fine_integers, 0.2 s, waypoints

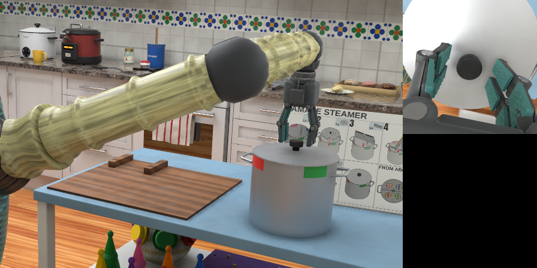R 740 -535 238, 0 0 -100, 24 -97 0, 62. Camera -543 -1225 566, 77 60 -23, 63 -78 5
73968,-53517,23750,-31177,-3715,26,6158

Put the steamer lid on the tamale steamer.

73370,-53063,27020,-31188,-3706,22,10154
